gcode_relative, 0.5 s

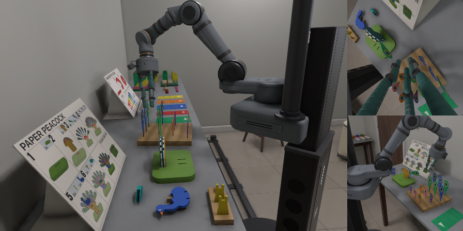R 494 264 192, -25 25 -94, 76 64 -3, 26. Base. Camera -267 940 476, 64 -70 -32, -75 -66 -4

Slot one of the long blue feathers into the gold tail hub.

G91 G1 X42.2 Y1.4 Z-4.4 A-12.4 B-12.6 C-1.9 S26.3
